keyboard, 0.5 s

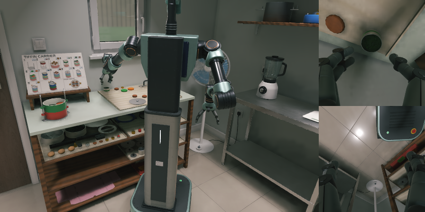R 355 671 1378, 0 100 0, -98 0 21, 126, tips 0 -75 146, 12 74 147, -12 74 147. L -472 568 1927, -16 98 12, -59 0 -81, 68, tips 0 43 145, 12 -42 147, -12 -42 147. Base. Camera 1465, 1 38 93, 100 -3 0

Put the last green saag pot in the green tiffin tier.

L> f30 w1
